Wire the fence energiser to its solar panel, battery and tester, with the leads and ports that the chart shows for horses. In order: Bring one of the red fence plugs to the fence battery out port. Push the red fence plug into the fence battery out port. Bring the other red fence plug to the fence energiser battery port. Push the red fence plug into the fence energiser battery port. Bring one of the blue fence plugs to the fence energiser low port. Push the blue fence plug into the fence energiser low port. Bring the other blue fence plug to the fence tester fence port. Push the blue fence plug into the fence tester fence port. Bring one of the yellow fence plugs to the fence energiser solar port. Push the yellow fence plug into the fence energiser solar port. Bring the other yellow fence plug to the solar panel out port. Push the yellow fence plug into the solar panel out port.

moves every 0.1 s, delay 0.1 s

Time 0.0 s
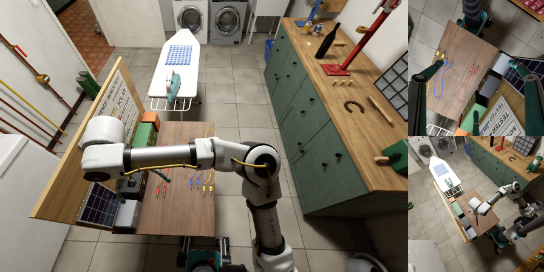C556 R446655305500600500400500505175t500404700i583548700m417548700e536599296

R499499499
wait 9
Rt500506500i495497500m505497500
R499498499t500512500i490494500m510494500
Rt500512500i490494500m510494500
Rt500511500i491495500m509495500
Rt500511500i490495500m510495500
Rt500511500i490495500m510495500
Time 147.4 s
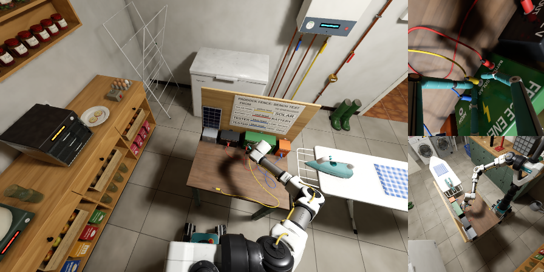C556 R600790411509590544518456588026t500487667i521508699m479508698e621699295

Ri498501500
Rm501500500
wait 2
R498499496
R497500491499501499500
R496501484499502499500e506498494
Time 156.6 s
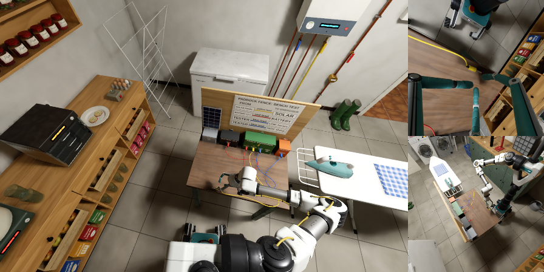C556 R531782338457590508412456518026t500487667i519511700m481511699e634690283

R498499497500499500500
hold
hold
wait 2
R498502499
R498506499500501500500
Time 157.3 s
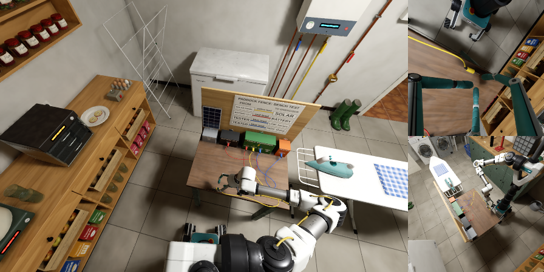C556 R530782338457590507412456516026t500487667i519511700m481511699e634690283

R498514499
R498522498501502500500
R498530498501503500500
R498534497
R499533498501503500500
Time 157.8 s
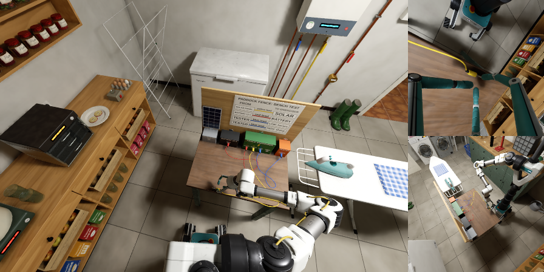C556 R530789337457590509412456518026t500487667i519511700m481511699e633693283

R499529498
R499522499
R499515499
hold
R499504499
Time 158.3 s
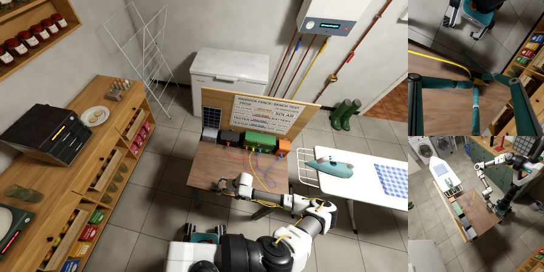C556 R530799337457590510413456520026t500487667i519511700m481511699e631698282

hold
hold
hold
Ri490494500m510494500
Ri488493500m512493500
hold
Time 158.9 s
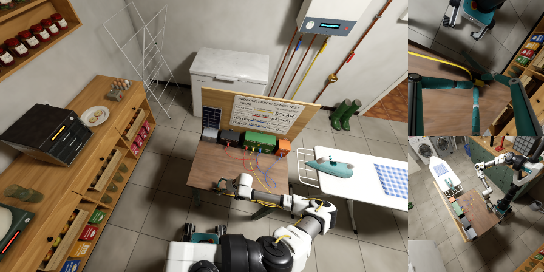C556 R530800337457590510413456520023t500487667i518510700m482510699e630699282

Ri493496499m507496500
Ri490495498m510495499
Ri486494496m514494497
Ri482493495m518494495
Ri479493493m521494492
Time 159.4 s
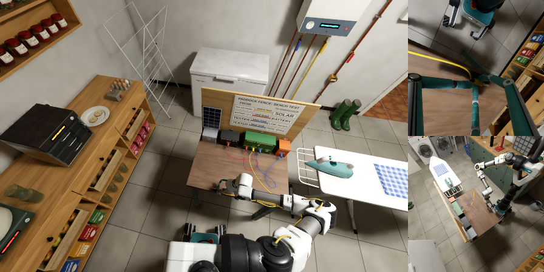C556 R530799338457590510413455520013t500487667i511505701m488505702e630699282

Ri476493491m523495491
Ri475495490m523496491
hold
hold
R500497499
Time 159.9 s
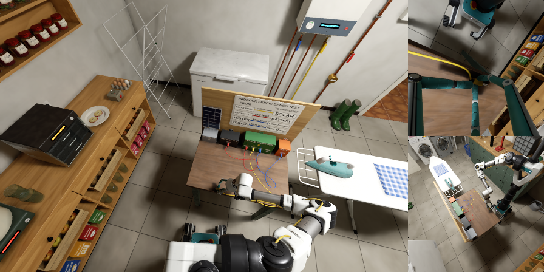C556 R530799337457590510413455520012t500487667i511504701m489504701e630699282

R500493499
R500485499
R499477499
R499472499
R499471499
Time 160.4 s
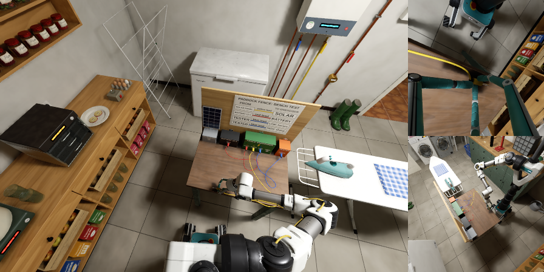C556 R530795337457590510413456520011t500487667i510504701m488504701e632697282

R498475499
R498480499
hold
R499493499
hold
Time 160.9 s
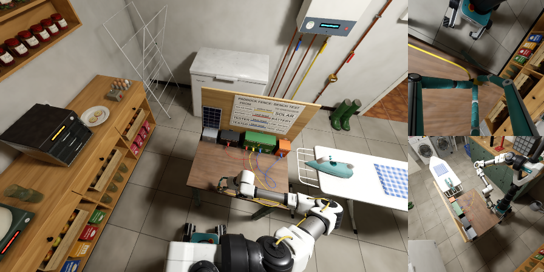C556 R530788337457590510413456520011t500487667i510504701m488504701e633694282

hold
hold
R498497503
R497495507
R494490517500501500500
R491487526500503499500e492495518
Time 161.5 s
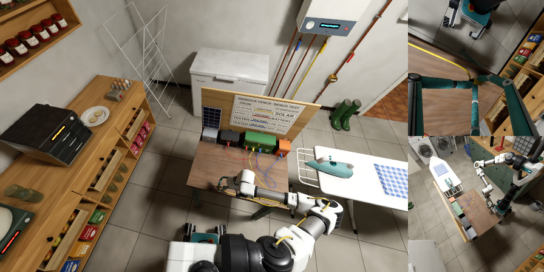C556 R530787339457590510413456520011t500487667i510504701m488504701e633694283

R488486535500509499500
R485488540500515500500
R484492541500521500500
R484495539500524500500
R484498536500526500500
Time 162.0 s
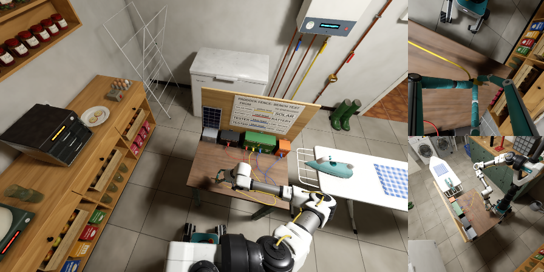C556 R526783351459590515416456531011t500487667i510504701m488504701e628695289

R485499534500527500500
R485499534501527500500
R485499534501527500500
R484500534501528500500
R484500534501528500500
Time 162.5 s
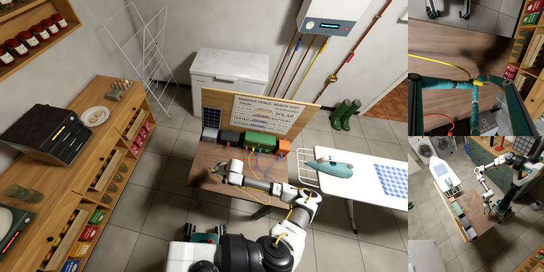C556 R521783366466590528431456558011t500487667i510504700m488504701e620703295

R484500534501528500500e470519517
R484500534501527500500
R484499535501527500500
R484499535501527500500
R484499535501527500500
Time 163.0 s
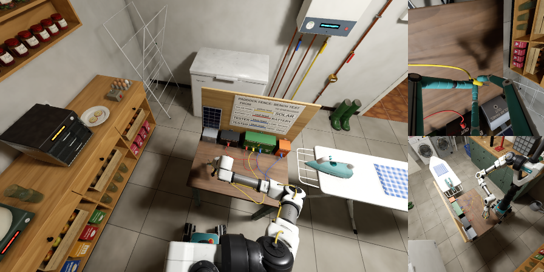C556 R517783380478590538456456578011t500487667i510504700m488504701e608710302

R484499534501527500500
R484499535500527500500
R484500535500527499500
R484500536500527499500
R484501537501527499500e448503521
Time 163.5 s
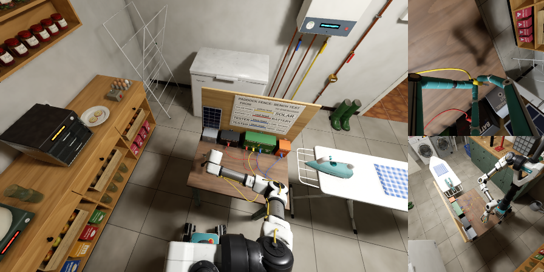C556 R512784394493590543486456589011t500487667i510503700m488504701e591716309

R486504541501526500500e446499521
R489507544501524500500e446496521
R494511544501519500500e451494517
R498514539501513500500
R501512530
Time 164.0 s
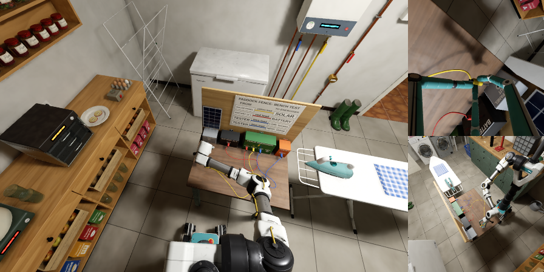C556 R509787411508590543517456588011t500487667i510503700m488504701e568715318

R502510521
hold
hold
hold
R499499500
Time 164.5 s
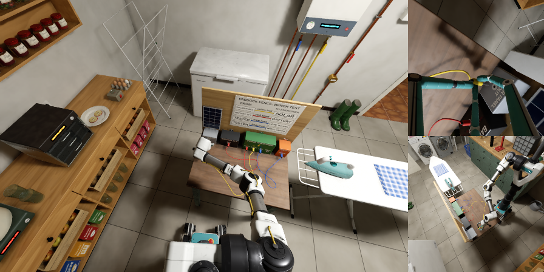C556 R510790418510590543521456587011t500487667i510503700m488504701e563715319

hold
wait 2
R500499502500501500500
R500499507500502500500
R501499512500504500500
R501499516500504500500
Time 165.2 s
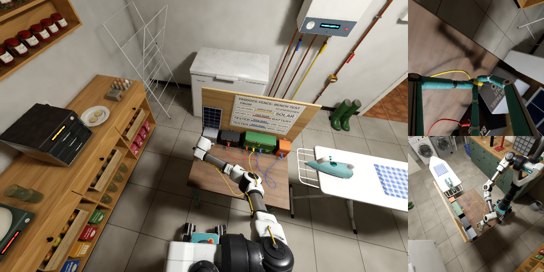C556 R510790419510590543522456587011t500487667i510503700m488504701e563714319

R502499516
R502499514500502500500
R502499511
R502498509
hold
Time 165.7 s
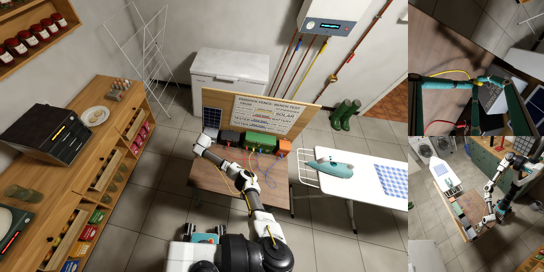C556 R511790425512590542525456586011t500487667i510503700m488504701e557712321

R500498503
hold
hold
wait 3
R500499501
R501498504
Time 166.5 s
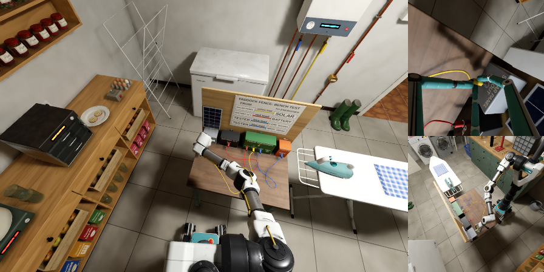C556 R512790426512590543525456586011t500487667i510503700m488504701e556711322

R502498507
R502497509
R502497510
R503498510
R502498508
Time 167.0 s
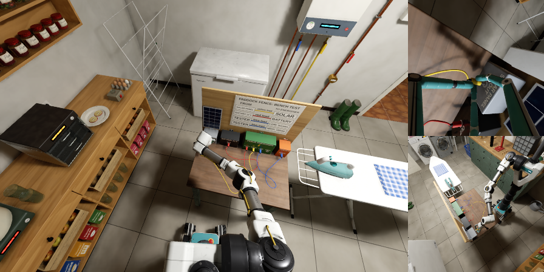C556 R512790429512590542525456586011t500487667i509499699m488500700e554710323

hold
hold
hold
hold
Ri513508500m487507500
Ri511507498m488507499
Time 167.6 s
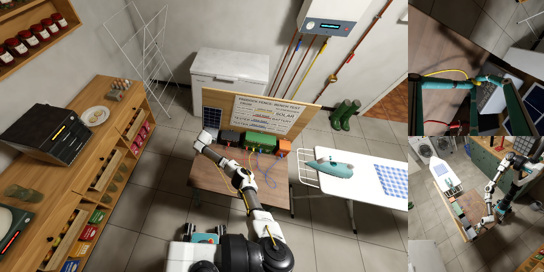C556 R513790430512590542525456586011t500487667i509499699m488499700e553709323

Ri510506498m488507499
Ri507505500m494505500
Ri501504502m503503501
Ri498504502m506502501
Rm506501500
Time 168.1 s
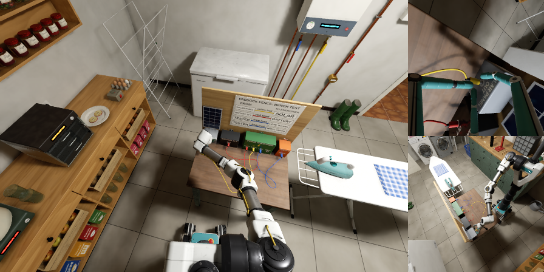C556 R513790431512590543525456586028t500487667i521509699m477509700e553709323

Ri497501501
hold
Rm501500500
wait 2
R499499496
R498499492500499499500
R497500485500497499500
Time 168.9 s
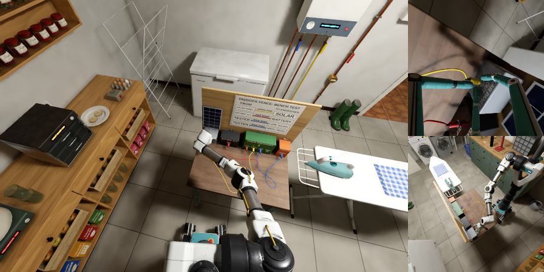C556 R513790431512590543525456586023t500487667i518510700m482510700e553709323

R495501480500496500500e518507496
R495501480500496500500
R496501483
hold
R498500494499499500500
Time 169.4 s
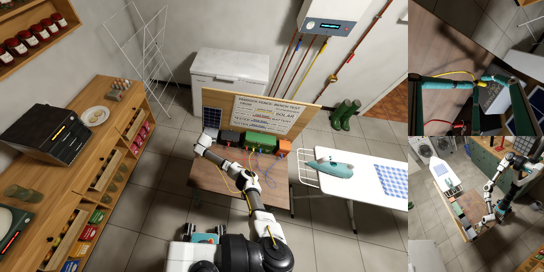C556 R512791424510590543521456587023t500487667i518510700m482510700e559712321

hold
hold
R499498499
hold
hold
hold
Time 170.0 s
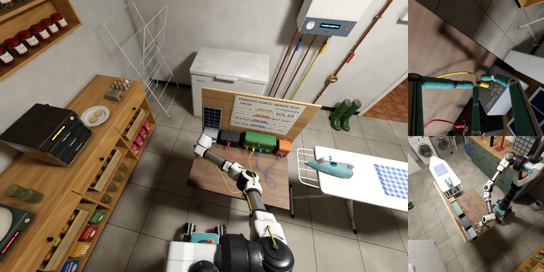C556 R511791424510590542521456588023t500487667i518510700m482510700e560712321

Ri483490496m517491496
hold
Rm514492497
Ri488494496m512494497
Ri481491493m519492494
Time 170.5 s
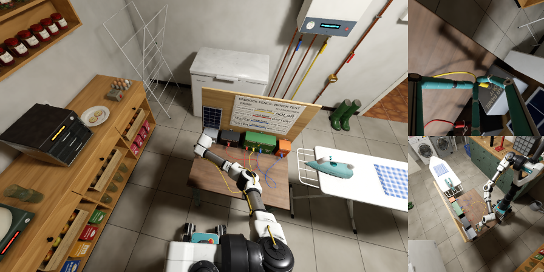C556 R511791424510590542521456588008t500487667i509504699m492503698e559712321

Ri478491491m521492492
Ri475492489m524492490
Ri473494488m526493488
Ri472496488m527494488
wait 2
R499499500
R500499503
R501498507
R502497510
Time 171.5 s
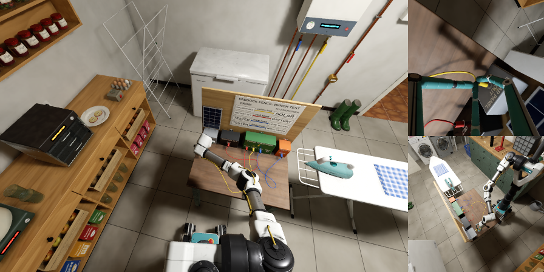C556 R511791424510590542521456588006t500487667i508502699m494501698e559712321

R503496512
R505496513i489502497m509502498
R506496515i483506496m514507497
R506496516i477509494m519511496
R506496516i475507493m520510495
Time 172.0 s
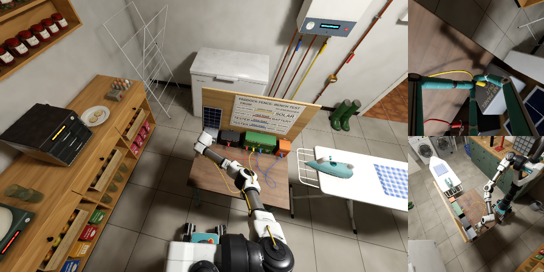C556 R512790428510590542521457588009t500487667i508494697m493493696e557710323

R506496516i473506492m523509495
Ri470504489m526507493
hold
R504497505
R502498501
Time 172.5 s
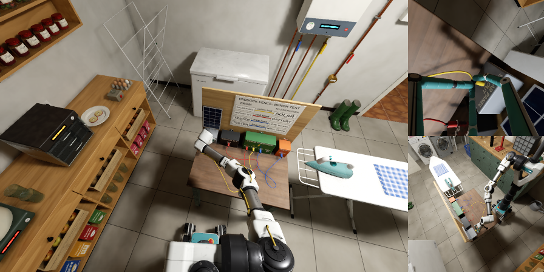C556 R513790431510591541521458588010t500487667i507493697m493492696e554708325

R500500495
R498501490
R498502488
R498502488
R498502491
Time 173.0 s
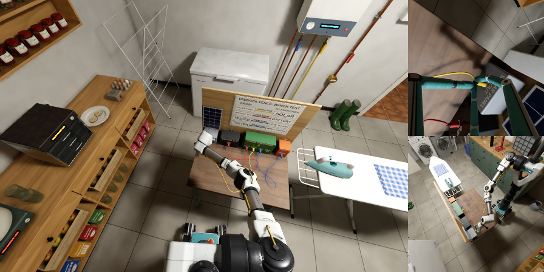C556 R512790428510590542521457588006t500487667i507500699m493500698e557710323

Ri491497496m509497496
Ri485492492m515493492
Ri481488490m519490490
Ri477487489m523488489
Rm523488489
